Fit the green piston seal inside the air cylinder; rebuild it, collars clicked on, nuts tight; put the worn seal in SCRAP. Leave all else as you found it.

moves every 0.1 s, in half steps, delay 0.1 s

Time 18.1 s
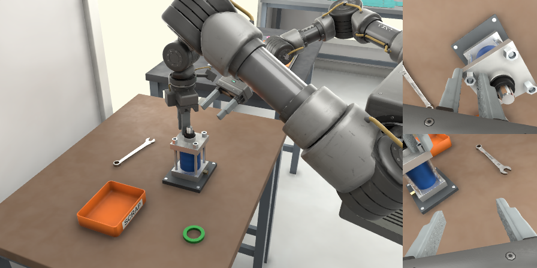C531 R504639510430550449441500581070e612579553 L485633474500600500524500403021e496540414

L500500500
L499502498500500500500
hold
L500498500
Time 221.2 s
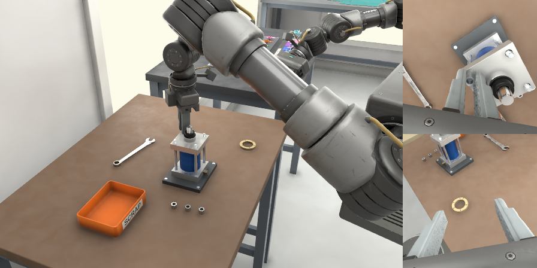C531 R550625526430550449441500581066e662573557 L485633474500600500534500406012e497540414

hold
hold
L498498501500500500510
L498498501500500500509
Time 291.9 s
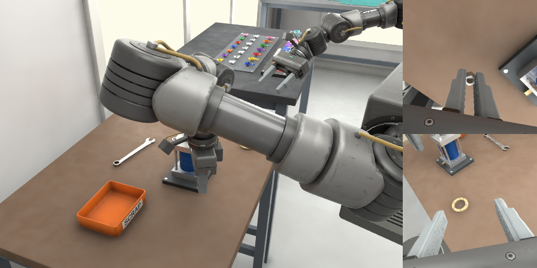C531 R550625526430550449441500581066e662573557 L497645432500600500477499597012e474554380

L504412573499382498500e543434544
L504420579499382498500e546440554
L506432591500382500500e549454568
L506452597501384502500e550468578
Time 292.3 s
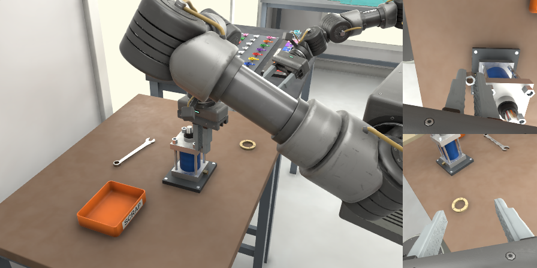C531 R550625526430550449441500581066e662573557 L498627447500600500413500549012e482541388

L506484597501390502500e544492584
R500500500 L504512590502400499500e529518579
L503536558502432499500e509538556
L500540525502464499500
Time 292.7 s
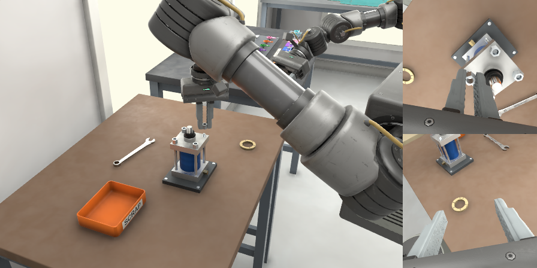C531 R550625526430550449441500581066e662573557 L499625466500600500403500477012e491539405

L499528504501486502500
hold
L499502498500500500500
hold
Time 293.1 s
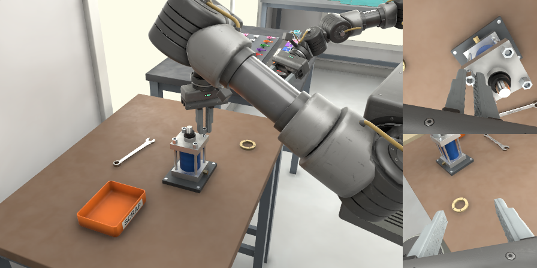C531 R550625526430550449441500581066e662573557 L499630468500600500405499468012e491543409

hold
hold
L499506498
L500514500
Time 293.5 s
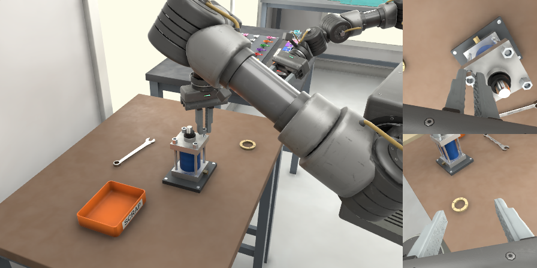C531 R550625526430550449441500581066e662573557 L499630468500600500405500468012e490544409

hold
L500506500
hold
hold
L500500500500538500500
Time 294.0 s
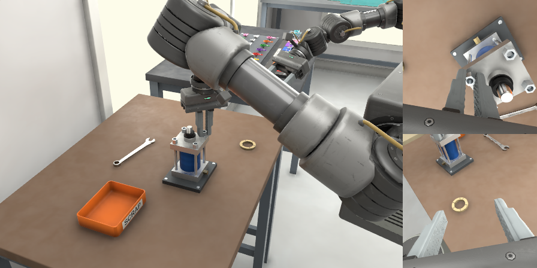C531 R550625526430550449441500581066e662573557 L499632468500600500405500468012e490545409

L500500500500578500500
L500500500500604500500e513478500
L500500500500616500500
L500500500500622500500
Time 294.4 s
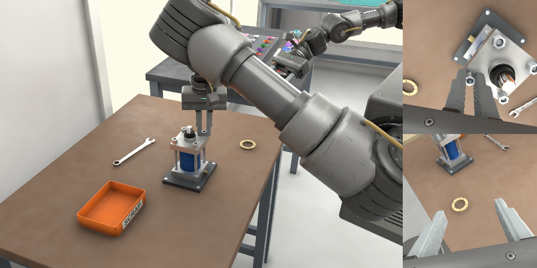C531 R550625526430550449441500581066e662573557 L499632468500600500401500512012e491543409

L500500500500622500500e517476500
L500500500500624500500
L500500500500622500500
L500500500500624500500e520476502
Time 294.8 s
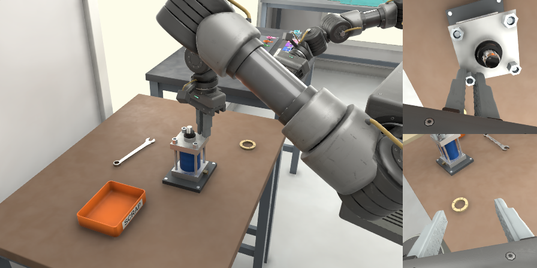C531 R550625526430550449441500581066e662573557 L499632468500600500445500583012e495538410

L502500499500624500500
L502500499500624500500e506492500
L501500497500622500500e496504499
L501500497500622500500
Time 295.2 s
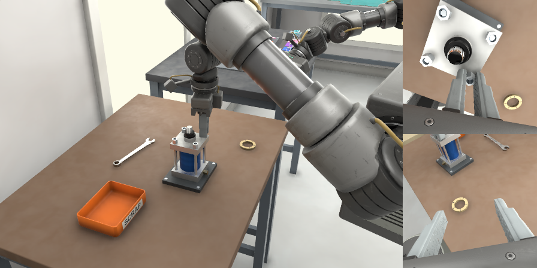C531 R550625526430550449441500581066e662573557 L499632468500600500529500596012e498534410

L501500497500624500500e500500500
L501500497500622500500
L501500497500624500500e496506499
L499500498500624500500
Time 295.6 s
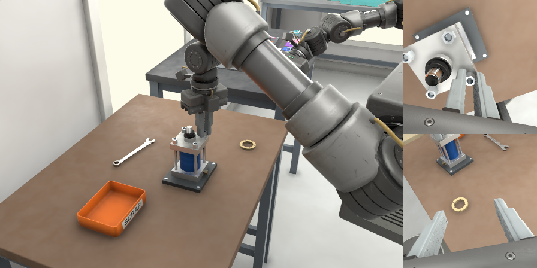C531 R550625526430550449441500581066e662573557 L499632468500600500592500540012e498534410

L499500498498624501500e496506501
L499500498498624501500
L499500498500624500500e496504499
L499500498500624500500
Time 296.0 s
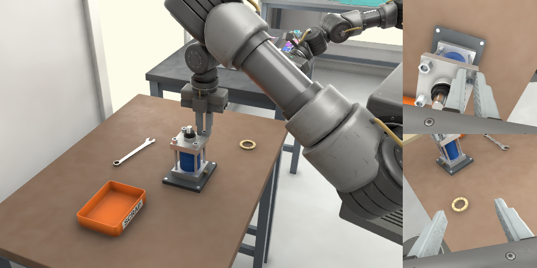C531 R550625526430550449441500581066e662573557 L499632468500600500589500455012e498534410

L499500498498624501500e498504501
L499500498498616501500
L499500498500602500500
L499500498500564500500
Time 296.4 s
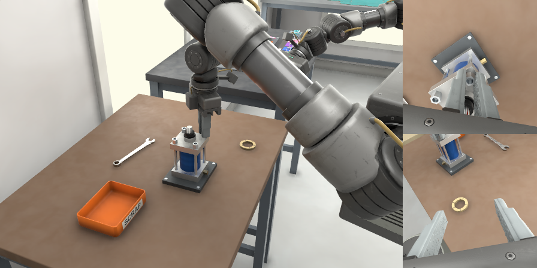C531 R550625526430550449441500581066e662573557 L499632468500600500524500403012e498534410

L499500498498528501500
hold
hold
L499500498500492500510
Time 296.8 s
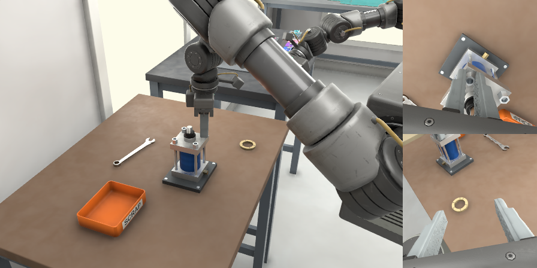C531 R550625526430550449441500581066e662573557 L499632468500600500495500400012e499533410

L499500498500480500509
L499500498500450500500
L500500500500420500500
L500500500500394500500
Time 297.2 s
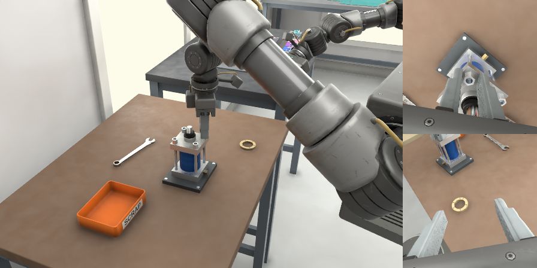C531 R550625526430550449441500581066e662573557 L499632468500600500511500401021e498534410

L500500500500382500500
L500500500500376500500
L500500500500374500500e485520499
L500500500500372500500
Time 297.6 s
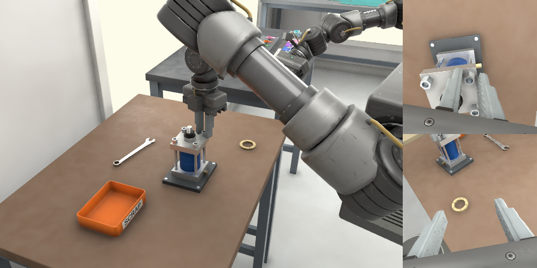C531 R550625526430550449441500581066e662573557 L499632468500600500571500430021e494539409

L500500500500372500500
L500500500500374500500
L500500500500374500500
L500500500500374500500e489516499
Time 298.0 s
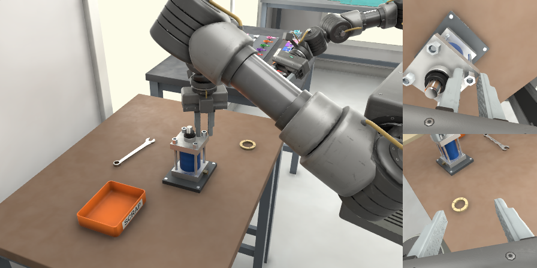C531 R550625526430550449441500581066e662573557 L499632468500600500597500523021e491543409

L500500500500374500500e500500500
L500500500500374500500e503496501
L502500499500376500500e503496501
L499500498500374500500
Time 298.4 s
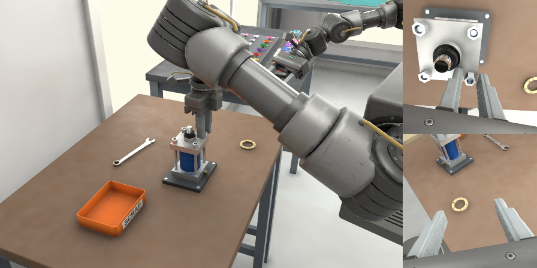C531 R550625526430550449441500581066e662573557 L499632468500600500544500590021e490545409

L499500498500374500500e502498499
L500500500500372500500
L502498499500372500500e507490502
L500500500500374500500
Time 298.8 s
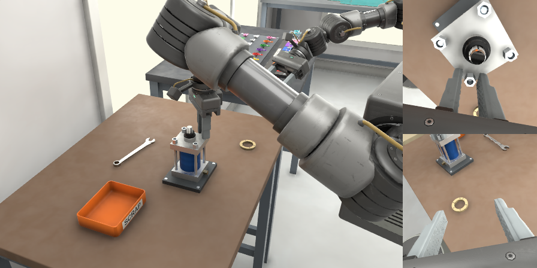C531 R550625526430550449441500581066e662573557 L499632468500600500458500591021e489545409

L500498500500374500500e503496501
L499500498500374500500e501500502
L500500500500376500500e501500502
L500500500500380500500e501500502
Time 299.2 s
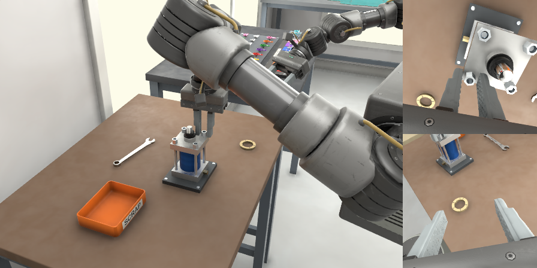C531 R550625526430550449441500581066e662573557 L499632468500600500403500524021e490545409

L500500500500392500500
L500500500500434500500
L500500500500474500500
hold
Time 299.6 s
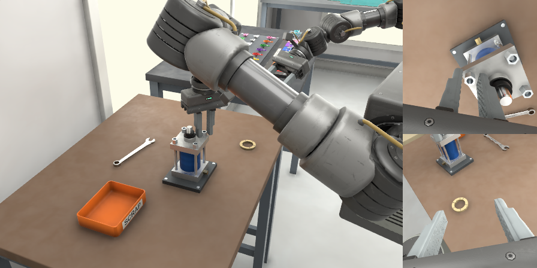C531 R550625526430550449441500581066e662573557 L499632468500600500410500456021e489546409

hold
L501500497500500500479
hold
hold
hold
